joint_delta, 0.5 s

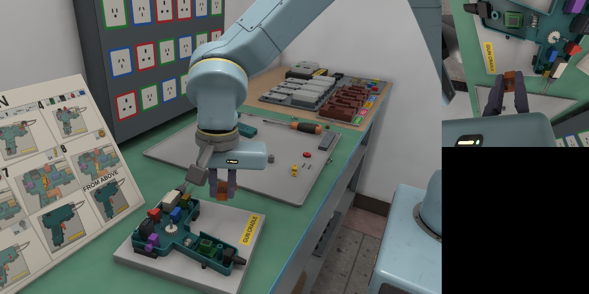R joints -32 30 8 106 -19 52 90, 445 301 100, 0 0 -100, 87 49 0, 18. Torso joints 411. Base. Camera 200 674 414, 48 -75 -46, -84 -55 1

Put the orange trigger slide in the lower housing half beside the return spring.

R429576454388519535656494
